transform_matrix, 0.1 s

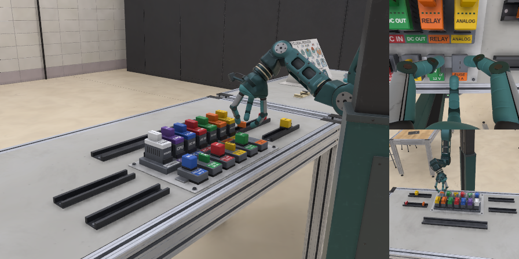R 236 379 899, 9 18 -98, 61 -79 -9, 39, tips 0 -28 152, 24 14 152, -23 13 152. Base. Camera -934 197 1245, 91 28 -31, 30 -95 2
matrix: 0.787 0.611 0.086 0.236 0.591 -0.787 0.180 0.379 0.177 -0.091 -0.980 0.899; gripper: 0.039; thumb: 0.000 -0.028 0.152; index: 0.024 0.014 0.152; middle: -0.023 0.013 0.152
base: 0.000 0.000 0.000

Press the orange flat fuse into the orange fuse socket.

matrix: 0.787 0.611 0.086 0.294 0.591 -0.786 0.183 0.388 0.180 -0.093 -0.979 0.898; gripper: 0.021; thumb: 0.000 -0.023 0.151; index: 0.017 0.010 0.150; middle: -0.016 0.009 0.150
